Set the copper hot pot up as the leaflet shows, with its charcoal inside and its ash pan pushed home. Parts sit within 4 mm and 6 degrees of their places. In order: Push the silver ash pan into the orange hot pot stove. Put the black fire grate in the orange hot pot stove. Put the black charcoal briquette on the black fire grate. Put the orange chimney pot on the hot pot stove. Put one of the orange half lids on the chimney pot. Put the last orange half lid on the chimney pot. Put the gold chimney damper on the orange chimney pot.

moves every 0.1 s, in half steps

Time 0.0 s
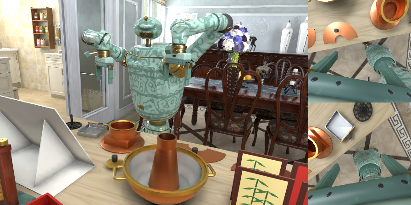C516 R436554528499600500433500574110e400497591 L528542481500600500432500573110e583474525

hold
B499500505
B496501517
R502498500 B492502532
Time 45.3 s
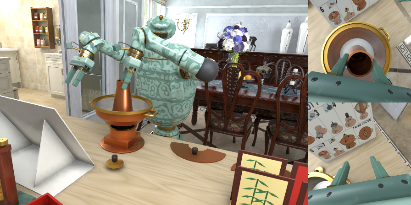C516 R410548480462582456424500565055e405501571 L470548469467594491472500596058e551524453

L504514503e502514498
L504514503e506512499
L504514503e504512499
L501510504e504510499
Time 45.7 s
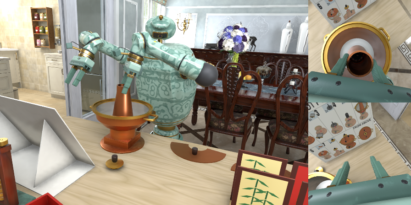C516 R410548480462582456424500565055e405501571 L470552469467594491472500596058e552527453

L502504502e500502500
L502496502e502498500
Le502498500
hold
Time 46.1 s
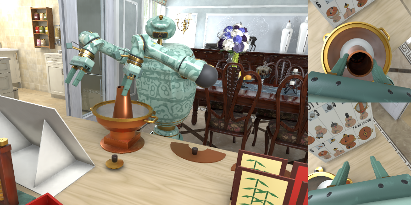C516 R410548480462582456424500565055e405501571 L470554469468594491472500596058e551528453

L502498502500502500528
hold
L502500502500500500500
hold
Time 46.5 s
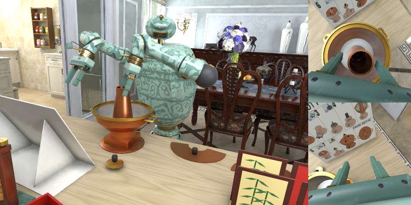C516 R410548480462581456424500565055e405501571 L470554469468594491472500596086e551528453

hold
hold
hold
L502478502
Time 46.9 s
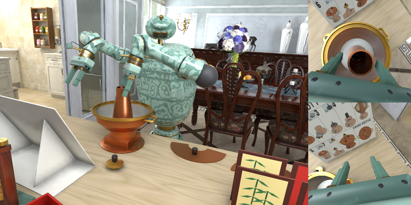C516 R410548480462582456424500565055e405501571 L470554469468594491472500596086e552528453

L502454502500500500497
L504434501
L515432496500500500497
L552468487500494498500
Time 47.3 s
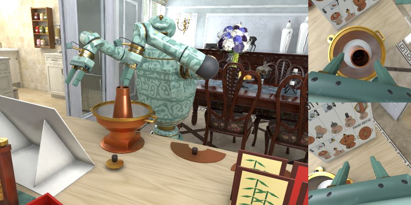C516 R410548480462582456424500565055e405501571 L471543469468594491472500596079e552520453

L588514477501488496500
L607544472503482494500
L607552472503478490495
L604556473506472489500
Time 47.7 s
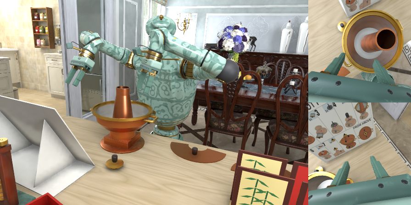C516 R410548480462582456424500565055e405501571 L493550462473596488459500591074e571523454

L604560473506468487497
L604562473508466487500
L604564473508464487497
L602566475508464487500
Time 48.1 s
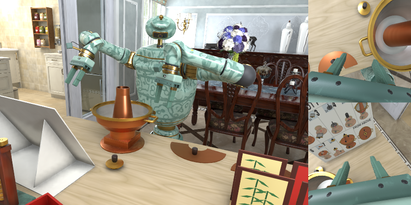C516 R410548480462582456424500565055e405501571 L512562457483598488440499580068e591528460

L598568475509464489500
L596570474509464489500
L594572476509466489495
L590574477509470491500
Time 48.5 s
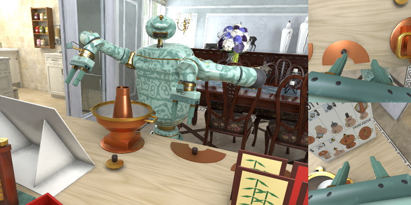C516 R410548480462582456424500565055e405501571 L532576452493599492422499562063e607531470

L586576477509470493500
L573576481509470493500
L556574487509470493497
L535562493507478495500
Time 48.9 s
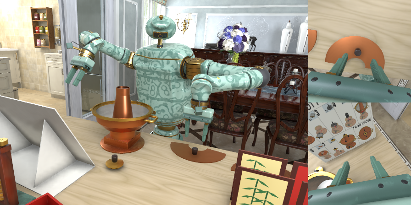C516 R410548480462582456424500565055e405501571 L548595448499600499409500542060e614531477

L519546496504486499500
L506524499
L500506500500498500500
hold
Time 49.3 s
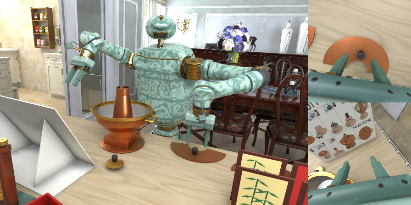C516 R410548480462582456424500565055e405501571 L550599447500600500407500538060e614531477

L500498502
L500502502500500500494
L498516500
L494530499498502500491
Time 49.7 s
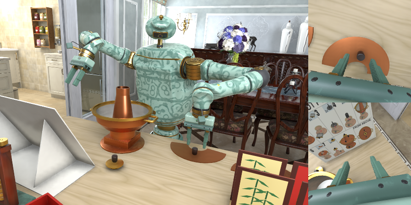C516 R410548480462581456424500565055e405501571 L549602447500600500408500538050e614532477

L496536499
L498534502500500500500
L500520502
hold
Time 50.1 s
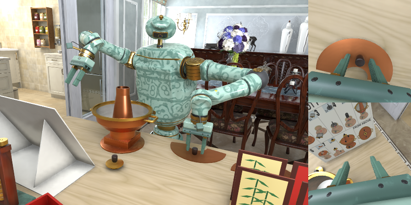C516 R410548480462582456424500565055e405501571 L549607447500600500408500538050e612533475

L502500500
L502500500500500500460
L500500500500500500460
L500498502500500500468
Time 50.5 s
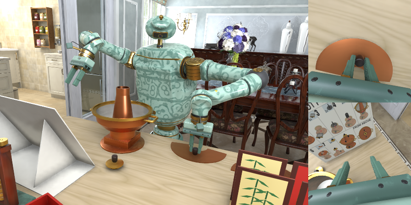C516 R410548480462582456424500565055e405501571 L549607447500600500408500538023e613533475

hold
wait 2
L500478500
L500452500
L498424500
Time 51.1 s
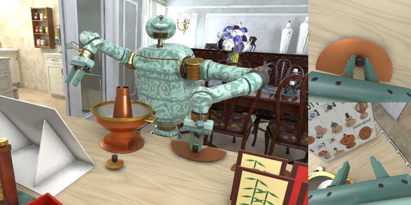C516 R410548480462582456424500565055e405501571 L549603447500600500408500538023e613532476

L494402499
L489386494
L479378489
L466382481
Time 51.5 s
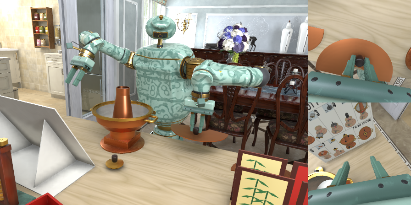C516 R410548480462581456424500565055e405501571 L546581446500600500408500538023e613530475

L451390473
L432406463e420492435
L415422455
L402446447500500502500
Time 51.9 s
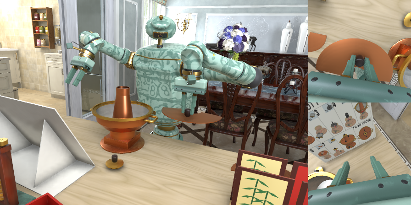C516 R410548480462581456424500565055e405501571 L536563440500600500408500538023e597529464

L392466446
L387480451
L382484460
L379486472
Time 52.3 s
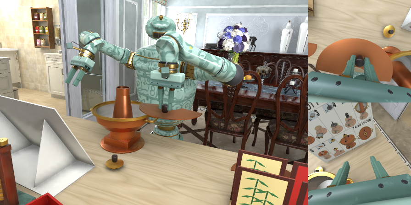C516 R410548480462582456424500565055e405501571 L510556428500600501408499538023e573526454

L375488484500502502500
L375492500
L375496514
L375498528e387500515
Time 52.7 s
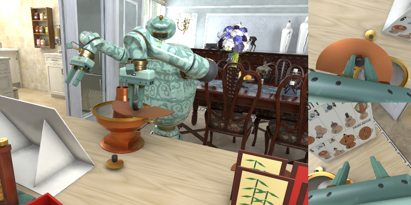C516 R410548480462582456424500565055e405501571 L484554427500600501408499539023e548523453

L382502539
L400510555
L423516567
L454524575
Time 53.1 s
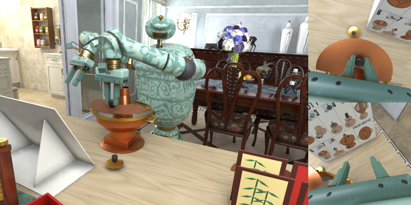C516 R410548480462582456424500565055e405501571 L463556437500600500408500539023e530523458

L482528574
L504526563
L512518546
L511508526
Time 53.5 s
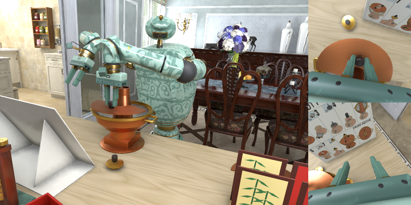C516 R410548480462582456424500565055e405501571 L462562450499600499408499539023e532526456

L505502511
hold
hold
L505504507502500500500
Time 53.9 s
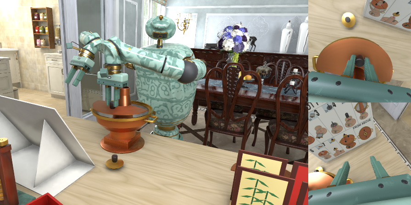C516 R410548480462582456424500565055e405501571 L462562451499600500408499539023e533526456

L509508509e506514497
L509512509
L505512507
L501512504
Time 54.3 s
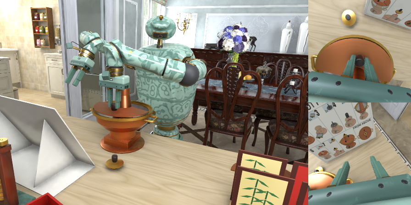C516 R410548480462582456424500565055e405501571 L464565452499600501408498539023e534528456

L502512502
L500510500
L500508500
hold
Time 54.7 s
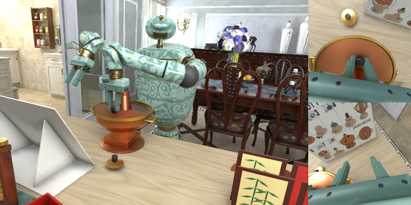C516 R410548480462582456424500565055e405501571 L464567452499600501408499539023e534530456

hold
hold
L502502502502500502512
hold
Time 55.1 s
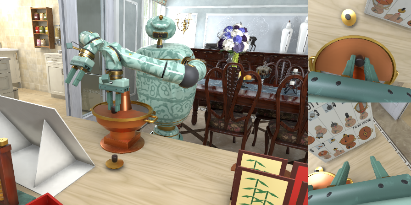C516 R410548480462582456424500565055e405501571 L464568453500600501408499539035e534530456

hold
L500498500
hold
hold
hold
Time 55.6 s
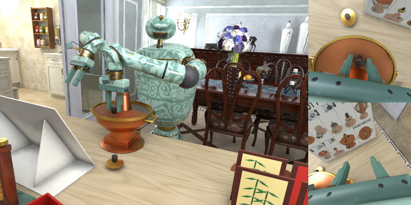C516 R410548480462582456424500565055e405501571 L464568452499600501408498539035e535530456

L502474502
L506450501500500500504
L525442491
L553450481500500500504
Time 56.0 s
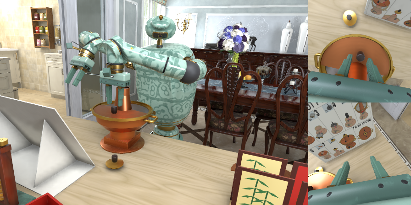C516 R410548480462582456424500565055e405501571 L466560452499600501408499539039e536525455

L587474471500502500500
L610502464500504500500e599514485
L620518459500504498500e608528490
L620522459500504498503
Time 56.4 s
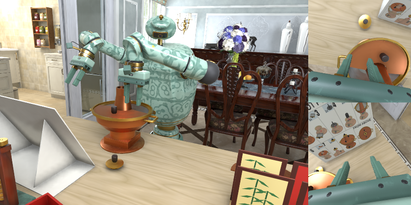C516 R410548480462581456424500565055e405501571 L486559444498600501409498541040e555526453

L620526461500506498500
L622526462500508498500
L624528464500506498500
L621528467498506500505
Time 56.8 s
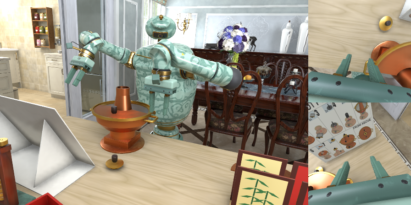C516 R410548480462582456424500565055e405501571 L511564436499600501411498545043e578530455

L621530471498508500500
L622530478500508498500
L624532480500506498500
L623532482498506498504
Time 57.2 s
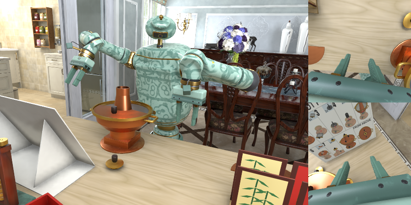C516 R410548480462582456424500565055e405501571 L537571431499600501413498550048e599533465

L621532486498506498500
L620532490498506498500
L622534492500508500500
L624536494500508500503
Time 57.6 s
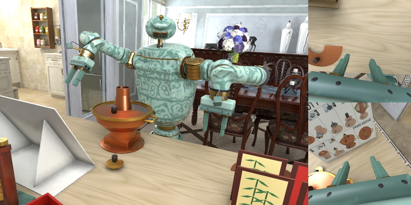C516 R410548480462582456424500565055e405501571 L562578428499600501416499554052e615529478

L622536496498506498500
L621536498498504498500
L621538498498504500500e533492553
L619540497498506500504e527502544
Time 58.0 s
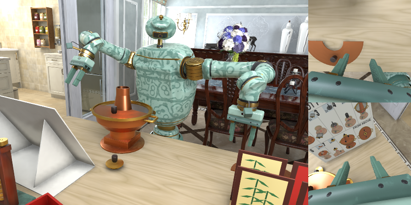C516 R410548480462582456424500565055e405501571 L588587428499600501418499557055e624525490

L609544498498506498500
L599546499498506498500
L570544501498506500500
L542538500
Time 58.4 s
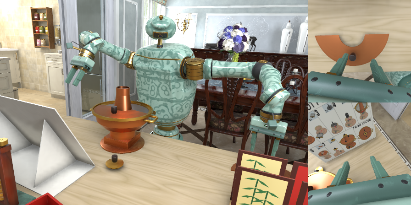C516 R410548480462581456424500565055e405501571 L606595427500600500420499560059e627526495

L516522500500502498500
L504506501
hold
hold
